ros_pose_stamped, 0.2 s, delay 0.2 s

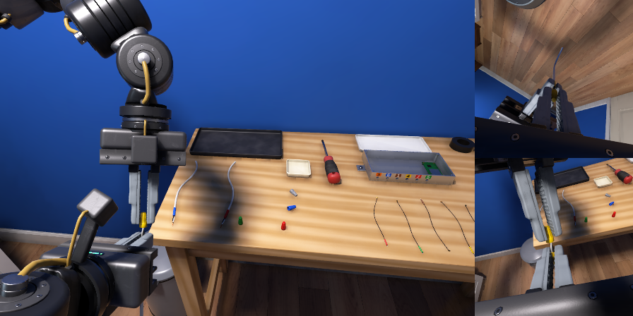R 540 196 186, 0 82 -57, 100 0 0, 5. L 540 222 215, 0 -57 -82, 91 33 -23, 9. Camera 721 -33 526, -12 78 -61, 99 13 -4
right_pose: {position: {x: 0.5402, y: 0.1955, z: 0.1862}, orientation: {x: -0.627, y: -0.627, z: -0.327, w: 0.327}}
right_gripper: {position: 0.0050}
left_pose: {position: {x: 0.5400, y: 0.2222, z: 0.2148}, orientation: {x: 0.521, y: 0.799, z: -0.251, w: 0.162}}
left_gripper: {position: 0.0094}

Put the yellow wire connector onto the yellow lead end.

right_pose: {position: {x: 0.5398, y: 0.1957, z: 0.1862}, orientation: {x: -0.627, y: -0.627, z: -0.327, w: 0.327}}
right_gripper: {position: 0.0000}
left_pose: {position: {x: 0.5394, y: 0.2211, z: 0.2143}, orientation: {x: 0.821, y: 0.484, z: -0.152, w: 0.260}}
left_gripper: {position: 0.0070}
